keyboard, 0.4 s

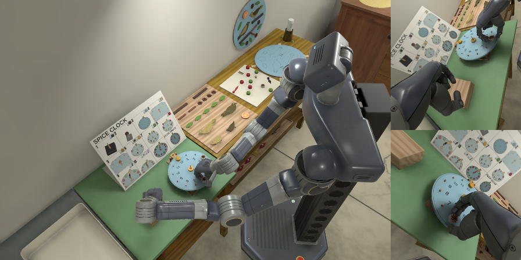R -40 1235 713, 0 100 0, -82 0 57, 27, tips 15 26 124, 23 68 125, 6 68 125, -10 41 63, -22 40 56. L -216 1139 540, 0 100 0, 6 0 -100, 9, tips 17 -30 106, 18 -64 108, 7 -44 74, -10 -40 66, -21 -39 60. Base. Camera 1296, -5 77 63, 100 7 0

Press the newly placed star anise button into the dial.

R> d1 f1 x8 thumb 0 3 0 index 0 -4 0 middle 0 -6 -1 ring 0 -1 2
